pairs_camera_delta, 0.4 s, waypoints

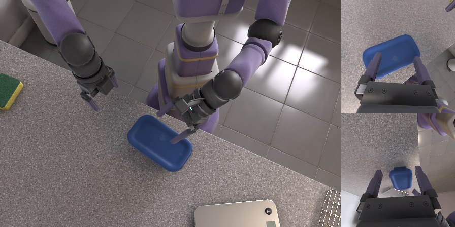R -165 -47 755, 10 44 89, 57 -76 31, 68. L -5 31 747, -74 53 42, -44 -85 30, 67. Camera 839, 4 -35 -93

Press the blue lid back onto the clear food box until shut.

R: position x=+0 y=+0 z=+0 rotation rx=-0.1 ry=-0.1 rz=+0.0 | L: position x=+31 y=-54 z=-20 rotation rx=+0.0 ry=+0.4 rz=+0.2 grip=+1
